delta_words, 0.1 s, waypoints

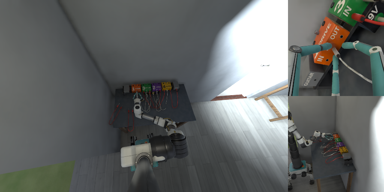R -89 1083 623, -6 37 93, 3 93 -37, 28, tips 0 -18 200, 18 13 200, -19 10 201. Base. Camera 1188, 0 88 47, 100 0 0

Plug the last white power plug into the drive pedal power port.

R left 10 up 10 near 20 ccw 1 close 4t500500500i498496499m503499499 B500500500
